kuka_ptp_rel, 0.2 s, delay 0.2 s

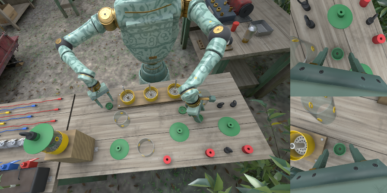R joints 69 73 -70 114 95 -74 -148, 493 -330 877, 32 19 -93, 50 -87 0, 66. L joints 103 15 -116 65 105 -94 -38, 647 207 878, 24 40 -88, 86 -50 0, 66. Torso joints 279. Base. Camera 905 -29 1581, -51 -7 -86, 8 99 -12

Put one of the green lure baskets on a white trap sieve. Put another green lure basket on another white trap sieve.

R: PTP_REL {A1 -0.94, A2 -0.61, A3 -0.79, A4 -0.99, A5 -1.62, A6 1.81, A7 -0.62}
L: PTP_REL {A1 -1.47, A2 -0.56, A3 -0.11, A4 -1.18, A5 -1.19, A6 1.12, A7 -0.26}
